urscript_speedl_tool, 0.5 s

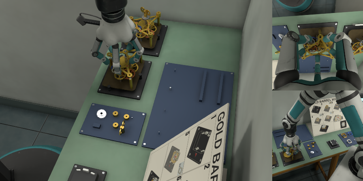R -87 628 627, 0 100 0, 95 0 30, 65, tips 0 -38 144, 35 -11 144, 30 36 146, -22 30 144, -45 -17 146. Base. Camera 711, -5 78 62, 100 6 0

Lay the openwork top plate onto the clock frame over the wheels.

speedl(in_tool([0.000, 0.000, 0.016, 0.00, 0.00, 0.00]), a=5)
rq_move(173)
set_thumb([0.000, 0.000, 0.000])
set_index([0.000, 0.000, 0.000])
set_middle([0.000, 0.000, 0.000])
set_ring([0.000, 0.000, 0.000])
set_little([0.000, 0.000, 0.000])
set_base([0.000, 0.000, 0.000])
